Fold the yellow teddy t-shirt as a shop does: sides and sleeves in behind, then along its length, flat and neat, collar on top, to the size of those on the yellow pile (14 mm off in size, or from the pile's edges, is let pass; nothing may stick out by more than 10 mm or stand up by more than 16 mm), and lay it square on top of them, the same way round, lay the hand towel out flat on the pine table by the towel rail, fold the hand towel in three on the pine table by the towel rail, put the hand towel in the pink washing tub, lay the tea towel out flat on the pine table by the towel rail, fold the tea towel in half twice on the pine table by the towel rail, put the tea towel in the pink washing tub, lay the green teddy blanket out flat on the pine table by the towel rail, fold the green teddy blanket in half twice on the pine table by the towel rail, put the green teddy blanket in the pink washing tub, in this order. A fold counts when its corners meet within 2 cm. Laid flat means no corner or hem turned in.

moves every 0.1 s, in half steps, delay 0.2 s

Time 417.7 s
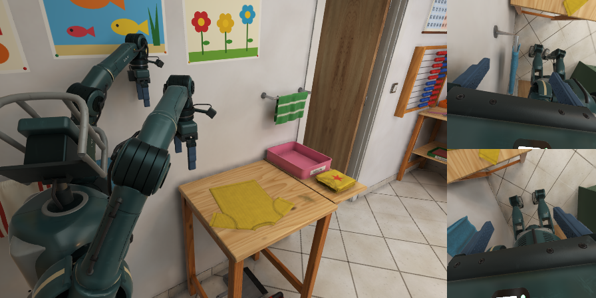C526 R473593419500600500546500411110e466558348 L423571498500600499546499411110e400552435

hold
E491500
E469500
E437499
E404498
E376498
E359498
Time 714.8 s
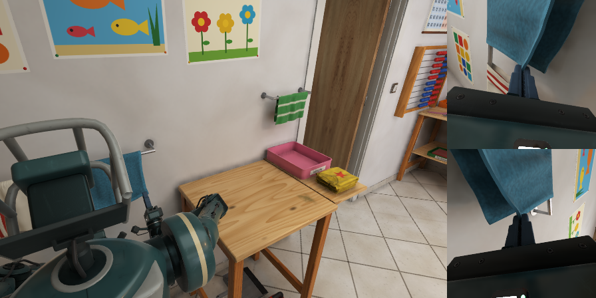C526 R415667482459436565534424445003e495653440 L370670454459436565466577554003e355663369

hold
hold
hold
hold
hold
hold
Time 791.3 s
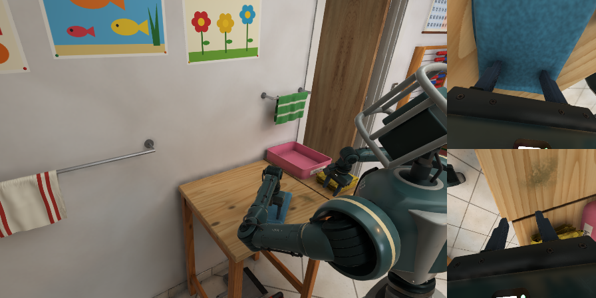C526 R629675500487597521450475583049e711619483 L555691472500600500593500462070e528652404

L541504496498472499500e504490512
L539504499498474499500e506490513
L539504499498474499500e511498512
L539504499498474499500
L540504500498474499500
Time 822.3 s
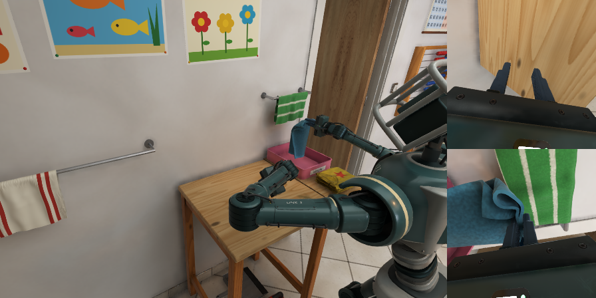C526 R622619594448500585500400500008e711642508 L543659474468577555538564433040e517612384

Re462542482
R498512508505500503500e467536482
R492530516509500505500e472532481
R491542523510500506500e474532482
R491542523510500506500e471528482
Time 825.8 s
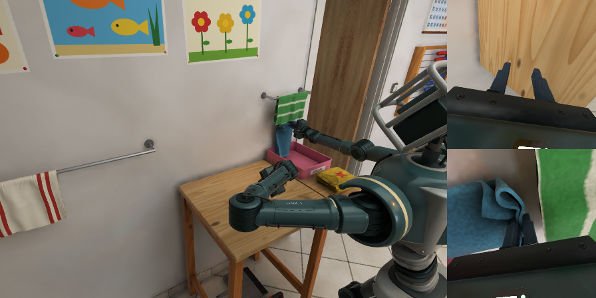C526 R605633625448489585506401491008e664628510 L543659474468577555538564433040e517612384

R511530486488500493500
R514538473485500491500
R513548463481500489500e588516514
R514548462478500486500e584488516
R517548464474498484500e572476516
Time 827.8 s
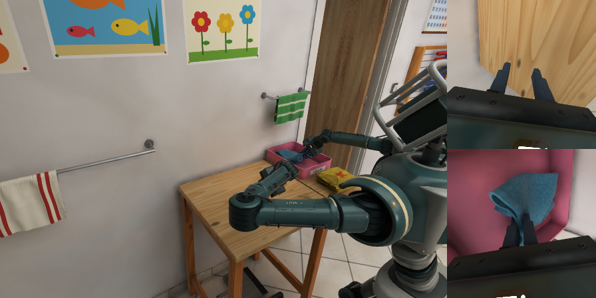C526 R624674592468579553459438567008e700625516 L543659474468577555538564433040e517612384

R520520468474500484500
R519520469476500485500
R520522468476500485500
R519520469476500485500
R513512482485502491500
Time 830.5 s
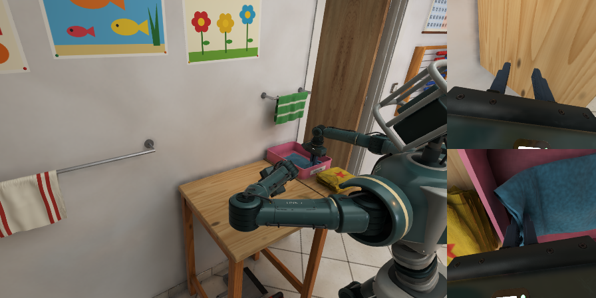C526 R634682574498600503448496585008e685622516 L543659474468577555538564433040e517612384

R495514509507500504500
R495516509509500505500e512502500
R495514509509500505500
R496508507
hold
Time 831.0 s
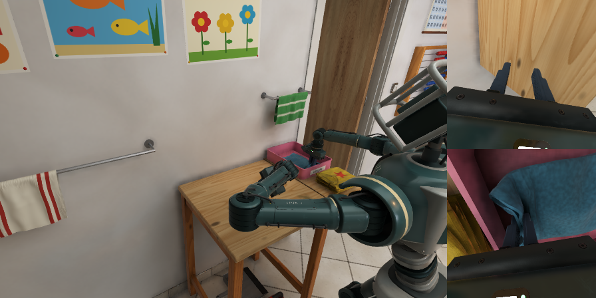C526 R633686576494599510448488585008e688624516 L543659474468577555538564433040e517612384

hold
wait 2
R500500500500500500510
R499498502500500500514
hold
R499498502498500499512
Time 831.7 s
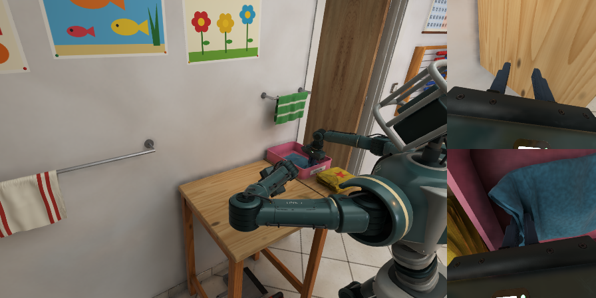C526 R633687577493599512448487585015e688624516 L543659474468577555538564433040e517612384

hold
R499494502498500499506
R499476502500500500500
R499458502502500501503
R499450502
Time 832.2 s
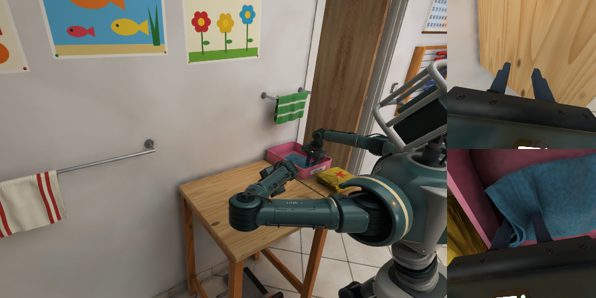C526 R633686577494599510448488585037e686624516 L543659474468577555538564433040e517612384

R499446502503500502500
R496442500507500504500
R492434498512500507500
R489432495514500508500
R489436495512500507500
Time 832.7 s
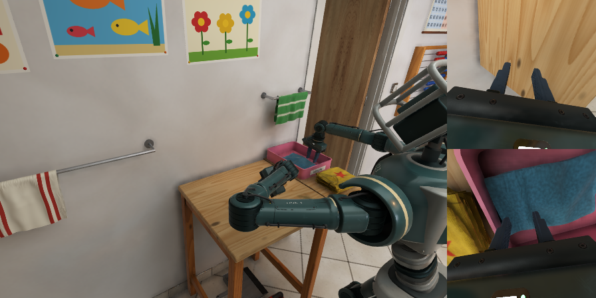C526 R632673578492599514448484584040e690618517 L543659474468577555538564433040e517612384

R494462499507500504500e513480501
R497486501
hold
hold
hold
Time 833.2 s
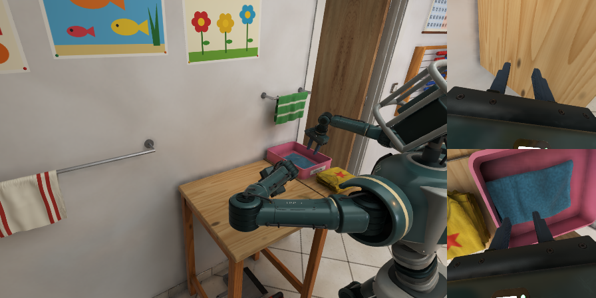C526 R630660577487597522450474582040e696613517 L543659474468577555538564433040e517612384

R496494467510500506500
R492486436519500511497
R492482420522500514500
R491482419522500514500
R488482420521500515500
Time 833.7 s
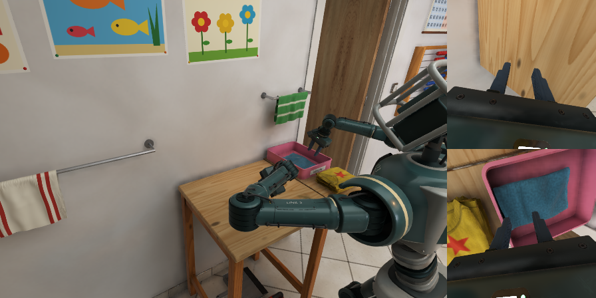C526 R629658568482593531451464580037e703614517 L543659474468577555538564433040e517612384

R489482423521500515500
R484492422522500514500
R480502422522500514500
R474504423524500515497
R474504423524500515500
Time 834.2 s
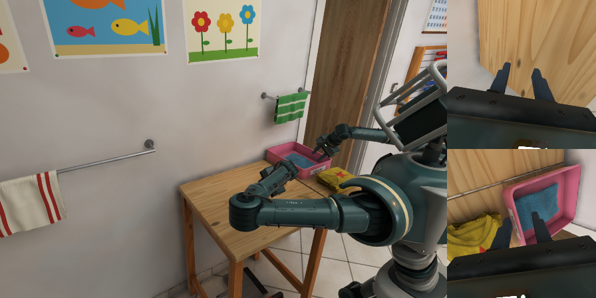C526 R625654547470581550458442570037e716616514 L543659474468577555538564433040e517612384

R474504423524500515500e481516505
R477504427522500514500
R486500454514500508500
hold
hold
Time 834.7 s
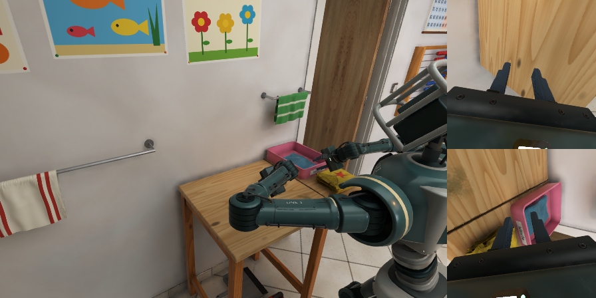C526 R619655526460565565466424555034e713620514 L543659474468577555538564433040e517612384

hold
hold
B500501500
B500503500
B500506500
R498500499 B500508500
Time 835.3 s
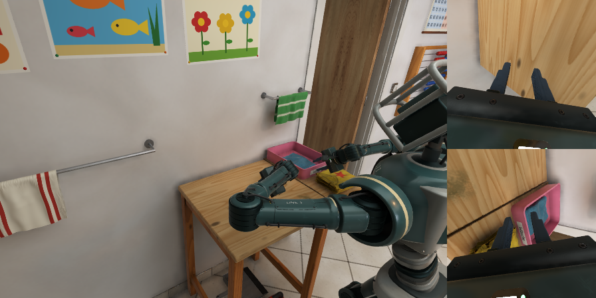C526 R619655526460564565467424555034e712621514 L543659474468577555538564433040e517612384

B500509500
B501511500
B501513500
B500516500
B500518500
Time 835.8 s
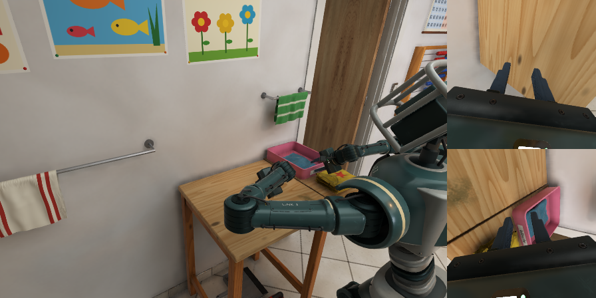C526 R615655524460564565467424555034e708621512 L539659472468577555538564433040e513612381

B501519500
B501521500
B501523500
B500525500
B500526500
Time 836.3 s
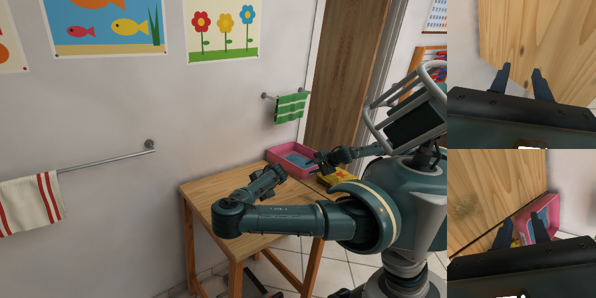C526 R606655519460565565467424555034e699621507 L530659467468577555538564433040e505612377

B501528500
B501529500
B501531500
B501532500
B501534500
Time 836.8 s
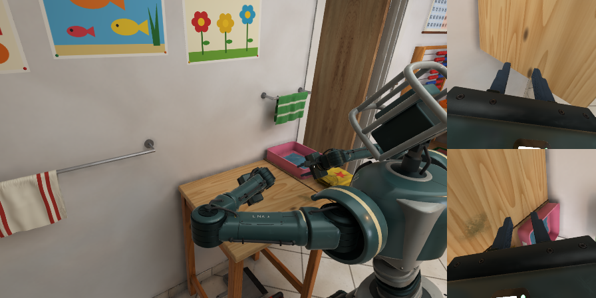C526 R594655512460565565467424555034e687621500 L518659460468577555538564433040e492612369

B501535500
B501536500
B501536500
B501537500
B501539500
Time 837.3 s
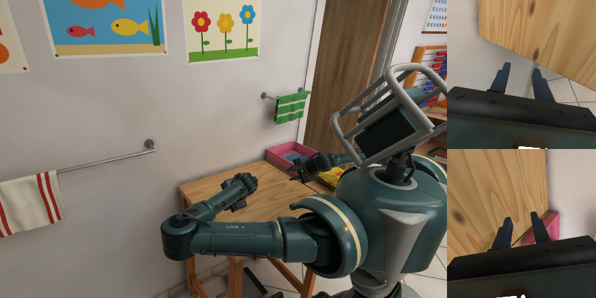C526 R578655503460565565467424555034e671621491 L502659451468577555538564433040e476612360

B502540500
B502540500
B501540500
B501540500
B501541500
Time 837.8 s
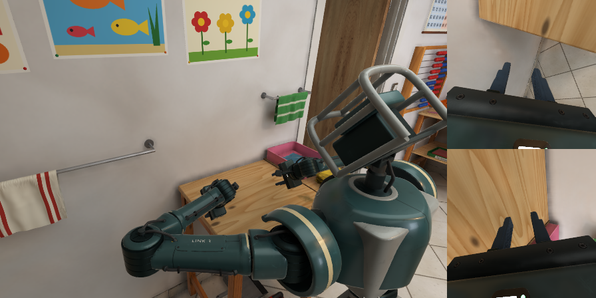C526 R559655492460565565467424555034e653621481 L483659441468577555538564433040e458612350

B501541500
B501541500
B501541500
B502541500
B502540500
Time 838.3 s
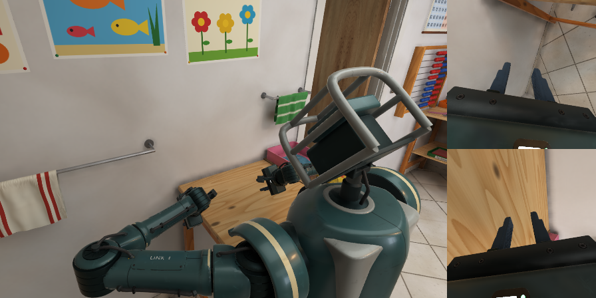C526 R540655481460565565467424555034e634621470 L464659430468577555538564433040e439612339

B501540500
B501540500
B501539500
B501538500
B501537500
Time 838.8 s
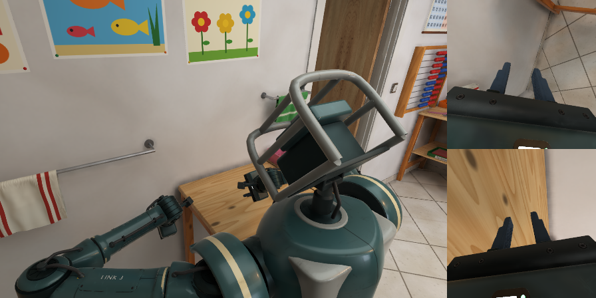C526 R522655471460564565467424555034e615621459 L445659419468577555538564433040e420612328

B501536500
B501535500
B501535500
B501533500
B501532500
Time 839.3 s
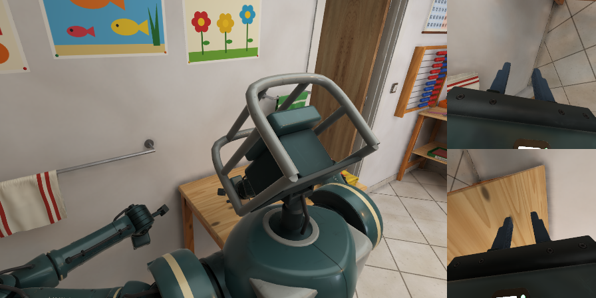C526 R504655461460565565467424555034e597621449 L428659409468577555538564433040e403612318

B501530500
B501529500
B501527500
B501526500
B501524500
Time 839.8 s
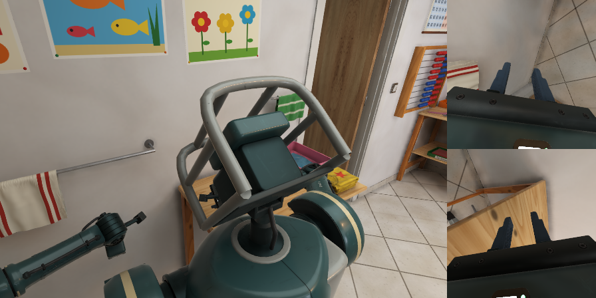C526 R489655452460565565467424555034e582621440 L413659400468577555538564433040e388612310

B501522500
B500520500
B500519500
B500517500
B501515500
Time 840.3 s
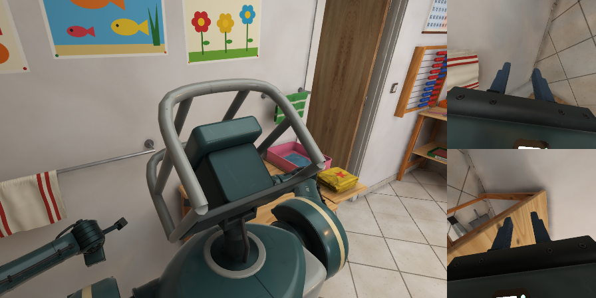C526 R478655446460565565467424555034e571621434 L402659394468577555538564433040e377612304

B501512500
B501510500
B500509500
B500507500
B500504500
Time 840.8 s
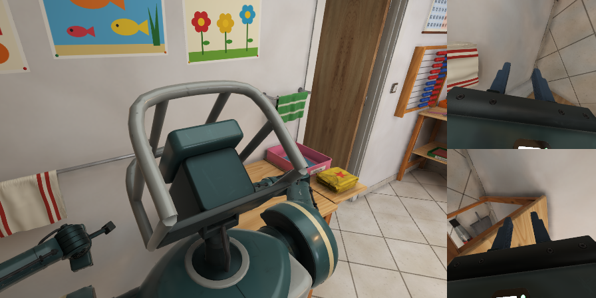C526 R472655442460565565467424555034e565621431 L396659391468577555538564433040e370612300

hold
B501502500
B504505500
B508510500
B512516500
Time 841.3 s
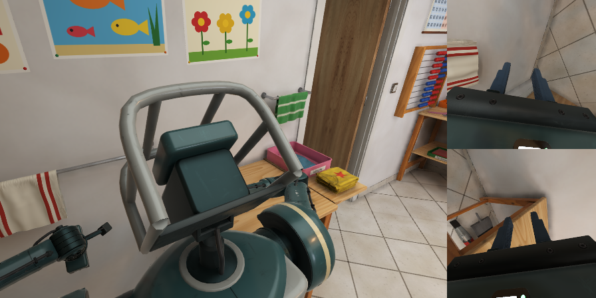C526 R470655441460565565467424555034e563621430 L394659390468577555538564433040e368612299

B515520500
B518524500
B521528500
B524531500
B526533500
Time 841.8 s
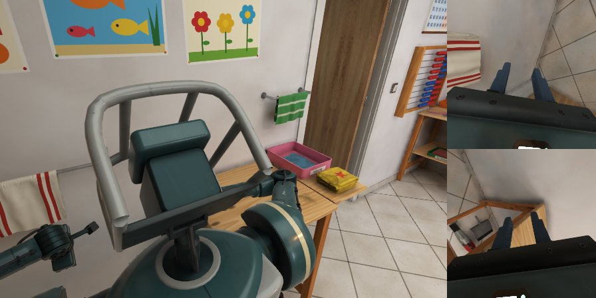C526 R459655442460564565467424555034e552621431 L383659391468577555538564433040e357612300

B528535500
B528537500
B529538500
B528537500
B528536500
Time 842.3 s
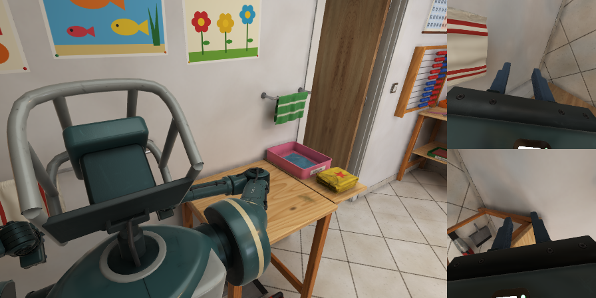C526 R436655445460565565467424555034e529621433 L360659393468577555538564433040e334612303

B527534500
B525532500
B523530500
B520527500
B517522500
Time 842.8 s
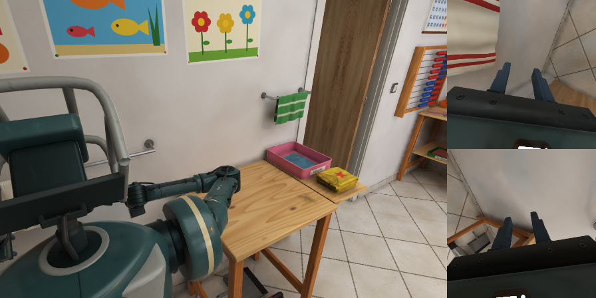C526 R412655448461565565466424555034e505621436 L336659396468577555538564433040e310612305

B514517500
B510513500
B506508500
hold
hold
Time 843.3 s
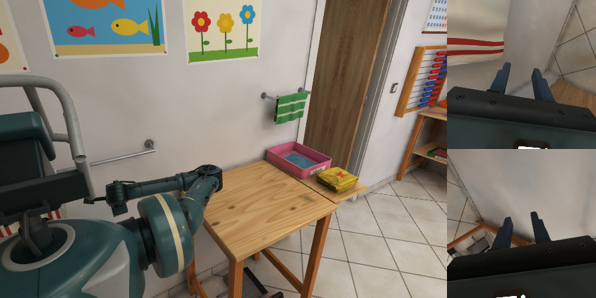C526 R398655449461565565467424555034e491621437 L322659398468577555538564433040e296612307

hold
hold
hold
R500504500 L500504500
R500516500e500516500 L500516500e500516500
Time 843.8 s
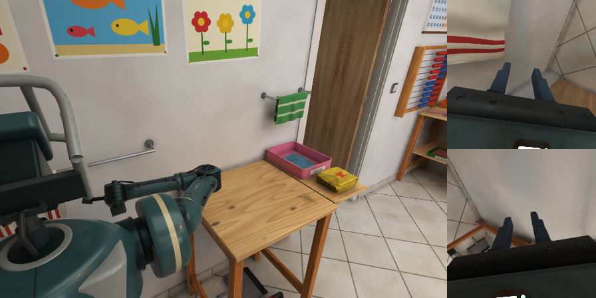C526 R397655449460565565467424555034e490621437 L321659397468577555538564433040e295612307

R500532500e500532500 L500532500e500532500
R500546500e500544500 L500546500e500544500
R500554500e500548500 L500554500e500548500
R500550500e500548500 L500550500e500548500
R500546500e500546500 L500546500e500546500
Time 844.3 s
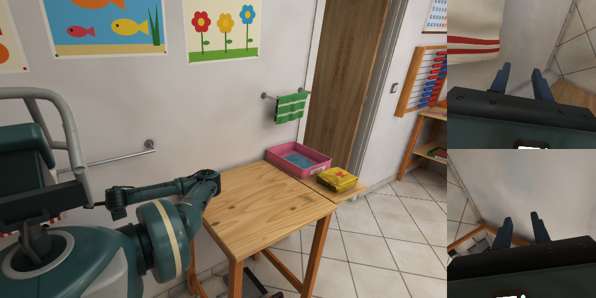C526 R397661449460565565467424555034e490627437 L321665397468577555538564433040e295618307

R500546500e500546500 L500546500e500546500
R500546500e500546500 L500546500e500546500
R500538500e500542500 L500536500e500542500
R500522500e499530502 L500520500e500530500
R500506500
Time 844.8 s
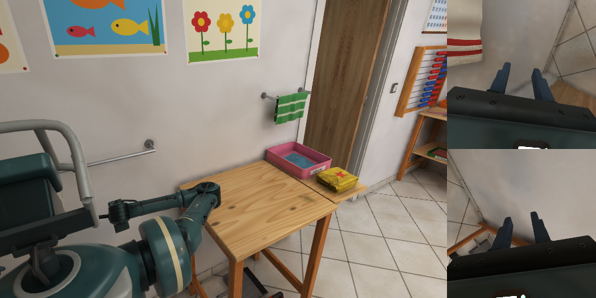C526 R397675449460565565467424555034e490640437 L321679397468577555538564433040e295631307

L500502500
hold
hold
hold
R484506495510500506500 L493504503512500507500
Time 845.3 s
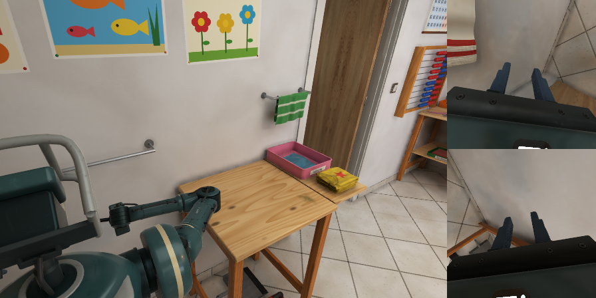C526 R397677449460564565467424555034e490644438 L321681397468577555538564433040e295634307

R469510490519500511500 L490508505524498515497
R462510486522500514500 L488510504529498518500
R461508488524500515500 L488508504529500518500
R463510487524498515500 L488506504529500518500
R463510487522498514500 L488508504530500516500
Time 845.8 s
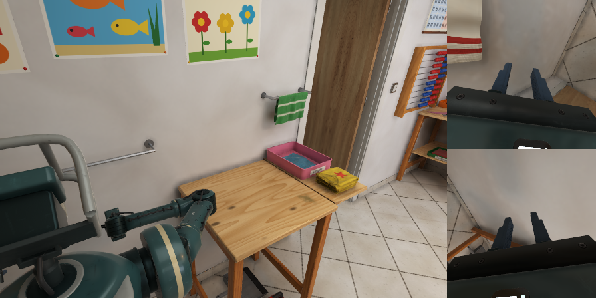C526 R392679448457554572472416546034e485648438 L319682398461566564533575443037e295638304

R463508487522500514500 L490506505530498516500
R462508486524500515500 L491506504529498518500
R463510484523498516500 L491506504529500518500
R464508485522498514500 L489506503529500518497
R464508485522500514500 L489506503529500518500e506522501
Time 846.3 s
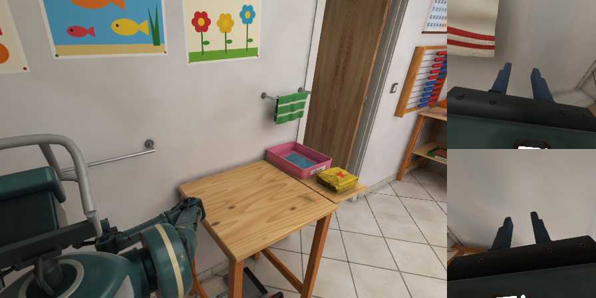C526 R382681444451532581483405527034e474657437 L316684400452539578520592466037e296645300

R464508485524500515500 L489506503529498518500
R465510484524498515500 L490504501529498518500
R464510485522498514500 L492506502529500518500
R463506491524500515500 L489504510529500518500
R462506498526500516500e454516484 L485502517527500517500
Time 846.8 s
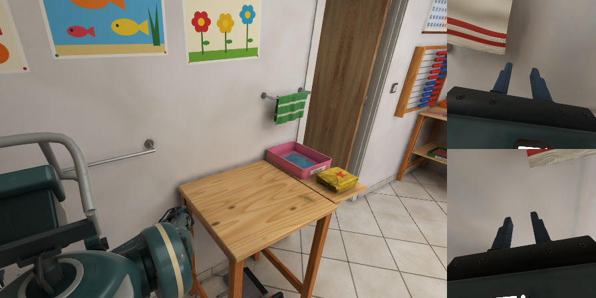C526 R372684440447507585496400506034e463664433 L313686400447509584505600492034e298653301

R460506501527498517500 L486502519527500517500
R460504501526498518500 L486502519527500517500
R462506500526500518500 L486502519527500517500
R462506500527500517500 L487504518526500516500
R462504500527500517500 L485504517526500516500e515524540
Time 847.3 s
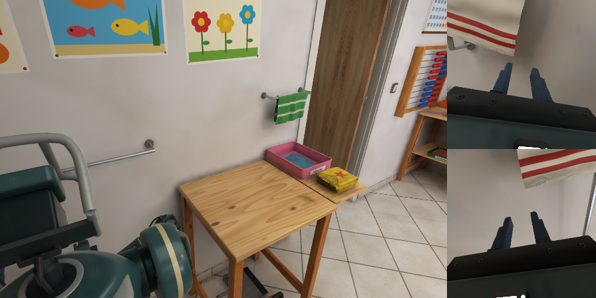C526 R361685439448479583512402482034e451670428 L310686404448478583489598519034e301661306

R463506499526500516500 L485504517527498517500
R462508498526500516500 L487502518527498517500
R464506497524498515500 L488504516524500515500
R478502498515498509500 L492502509515500509500
hold
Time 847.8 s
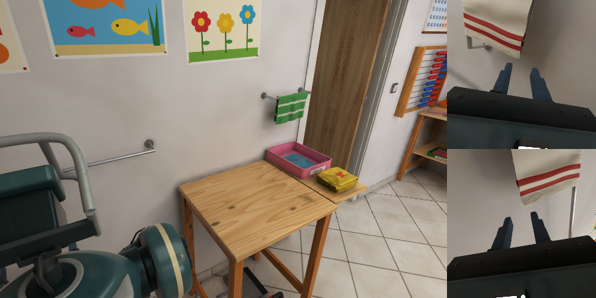C526 R351687439454451574526413458034e438675418 L306687409454451574474587542034e305668316

hold
hold
R495492509503500502500 L495492509502500501500
R490484517507500504500 L490482517507500504500
R487480520509500505500 L486480522509500505500
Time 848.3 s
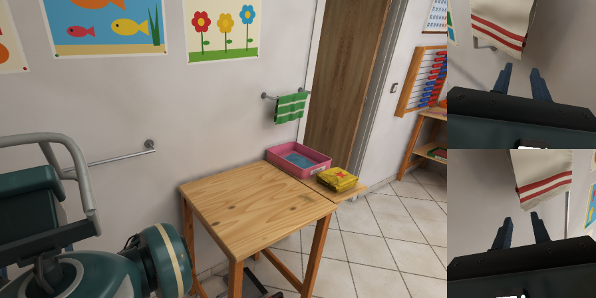C526 R349687439456444570530417453034e434677415 L305688410456444570470583548034e307670319

R487482520507500504500 L486482522506500506500
R487480520507500504500 L487480520506500506500
R489480519507500504500 L489480519507500504500
R493488512505500503500 L493488512
L498498503502500501500
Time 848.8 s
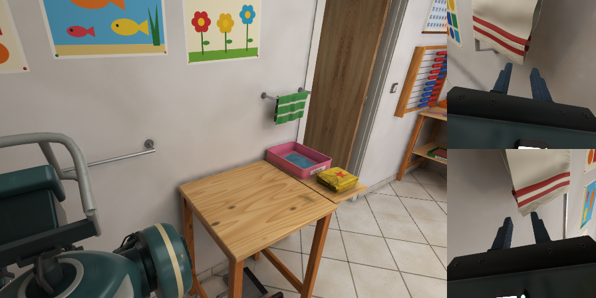C526 R346683444458438566533422447034e431675414 L302683415459438566467578553034e308670323

hold
hold
R494494510 L494494510
R489488522 L489486519
R487484525 L488482523
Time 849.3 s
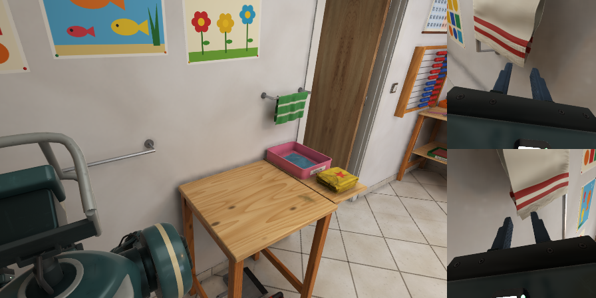C526 R345681446459436565534423446034e429675413 L301681417460436565466576555034e309670325

R488486523 L489484522
R491484515 L491484515
R496486507 L496486507
R501488503e498486511 L499486502
R501488503e498486511 L499486502
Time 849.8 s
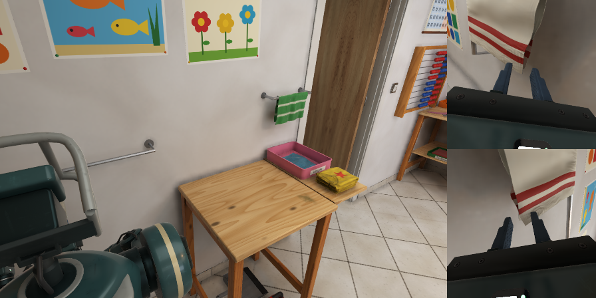C526 R342677451459436565534423446034e428673413 L298677422460436565466576555034e309669327

R498486503 L497486501e495488501
R498488503 L499488502e493488503
R499488502 L498490503
R498490503 L498492503
R497490505 L498490503
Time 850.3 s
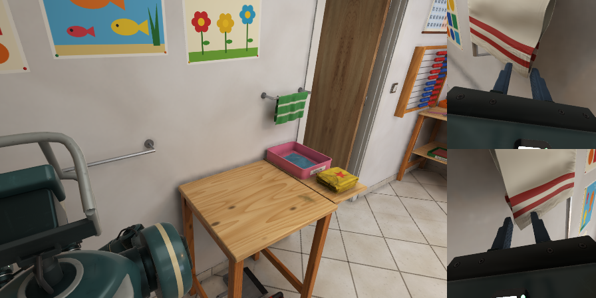C526 R341674452459436565534423446034e428670416 L298674422460436565466576555034e307666327

R498492503 L498492503
R499496502 L498496503
hold
R500500500500500500497
R500500500500500500496
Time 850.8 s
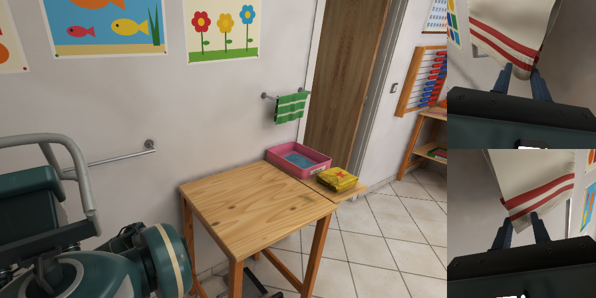C526 R341672453459436565534423446034e428669417 L297672423460436565466577555034e307665327

hold
hold
hold
hold
hold
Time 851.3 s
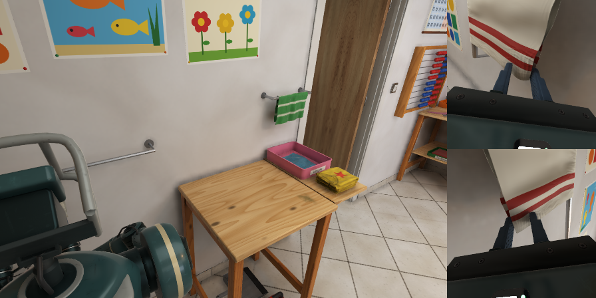C526 R341672453459436565534423446030e428669417 L297672423460436565466577555034e307665327

R500500500500500500503
hold
hold
hold
hold
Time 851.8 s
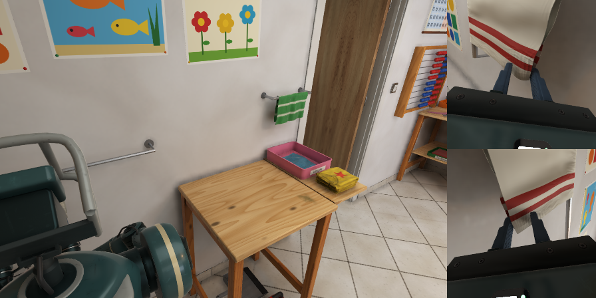C526 R341672453459436565534423446033e428669417 L297672423460436565466577555034e307665327

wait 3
R499502502500500500490 L500502500500500500490
R499504502500500500490 L499504502500500500482
R499506502500500500490 L499506502
R499506502500500500490 L499504502500500500490
R496504502500500500492 L499504502500500500492
R496504502500500500494 L498504503500500500494
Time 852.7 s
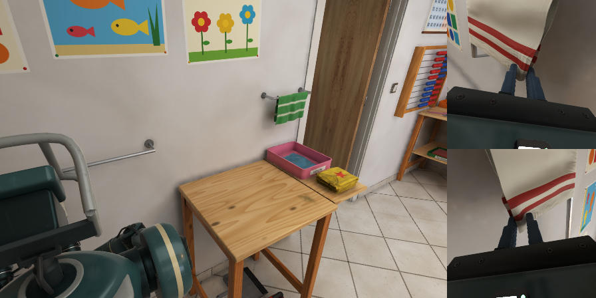C526 R341672453459436565534423446017e428669416 L297673424460436565466577555016e307666328

R498504503 L498506503
R498504503500500500495 L498504503500500500495
R499502502 L499502502
hold
hold
